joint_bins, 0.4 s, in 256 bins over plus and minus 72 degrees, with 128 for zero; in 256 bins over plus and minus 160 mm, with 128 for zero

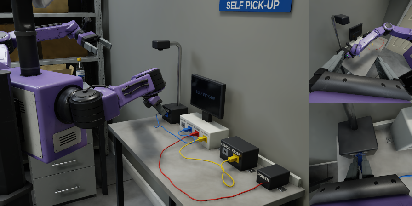R joints 98 9 67 63 -86 -83 -66, 695 -89 55, 52 -27 -81, -47 -88 -1, 14. L joints 139 53 52 85 19 -77 124, 543 163 378, 10 -91 -39, -99 -6 -11, 94. Torso joints 661. Camera -506 -898 563, 78 55 -30, 58 -81 0

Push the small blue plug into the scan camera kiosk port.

130 128 122 136 117 129 141 0 128 128 128 128 128 128 128 255 128
